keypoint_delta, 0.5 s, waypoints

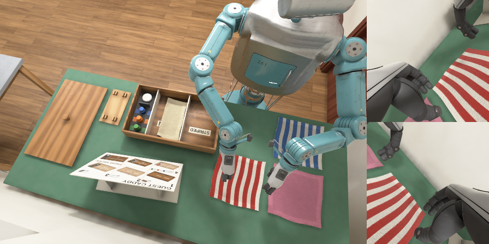R 152 927 140, -1 100 -3, -10 -3 -99, 39, tips 15 20 124, 21 74 125, 4 74 125. L 327 927 90, -1 100 -2, 44 3 90, 39, tips 15 -20 125, 21 -74 125, 4 -74 125. Base. Camera 1063, -4 93 37, 100 4 0

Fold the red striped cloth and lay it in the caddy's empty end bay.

R488618501502499503501500503t500500500i500500500m500500500 L491617501499501496503501504t500500500i500500500m500500500 B500500500
